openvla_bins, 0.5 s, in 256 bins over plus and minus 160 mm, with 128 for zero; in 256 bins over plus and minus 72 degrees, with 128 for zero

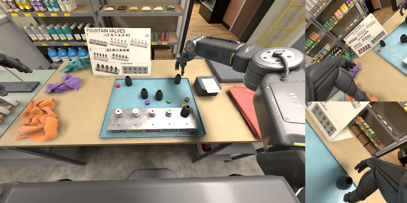R 171 -192 681, 4 73 68, -22 -66 72, 66, tips 12 0 104, 20 79 106, 5 78 105, -8 34 55, -18 33 50. L -409 -63 323, 0 60 80, 3 80 -60, 81, tips 13 10 103, 18 -89 104, 3 -89 105, -11 -90 102, -24 -88 86. Base. Head -1 53. Camera 528, 0 -60 -80

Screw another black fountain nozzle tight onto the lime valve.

127 149 154 128 128 128 169 128 133 128 128 123 129 128 123 128 128 128 128 128 128 128 128 128 128 128 128 128 255 128 128 128 128 128 128 128 128 128 128 128 128 128 128 128 128 128 128 128 128
